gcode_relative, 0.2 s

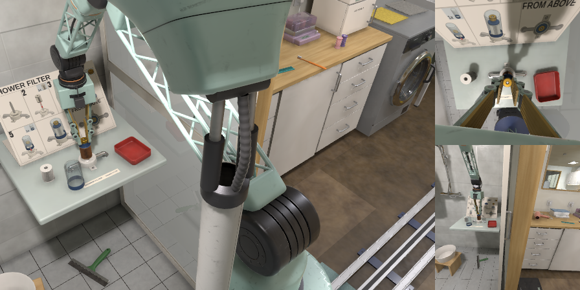R 920 16 132, 0 0 -100, -19 -98 0, 23. Base. Camera -251 454 1116, 55 -53 -64, -65 -75 7

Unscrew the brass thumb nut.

G91 G1 X0.0 Y0.0 Z0.0 A0.0 B0.0 C0.9 S33.5
